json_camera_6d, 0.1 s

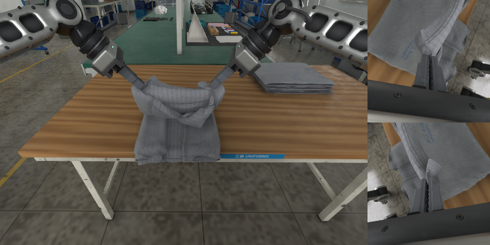R 88 -110 486, -59 53 61, 25 -60 76, 3. L -124 -109 486, 59 53 61, 26 59 -76, 3. Base. Head 0 38. Camera 401, 0 -79 -61
{"right": {"position": [0.088, -0.110, 0.486], "rotation": [-0.765, -0.605, -0.219, 0.252, -0.595, 0.763], "gripper": 0.003}, "left": {"position": [-0.124, -0.109, 0.486], "rotation": [0.764, -0.608, -0.214, 0.260, 0.594, -0.761], "gripper": 0.003}, "base": [0.000, 0.000, 0.000], "head": [0.001, 0.662]}

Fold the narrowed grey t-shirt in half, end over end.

{"right": {"position": [0.088, -0.090, 0.482], "rotation": [-0.795, -0.553, -0.251, 0.175, -0.604, 0.778], "gripper": 0.000}, "left": {"position": [-0.125, -0.089, 0.483], "rotation": [0.795, -0.555, -0.245, 0.183, 0.604, -0.776], "gripper": 0.000}, "base": [0.000, 0.000, 0.000], "head": [0.000, 0.663]}
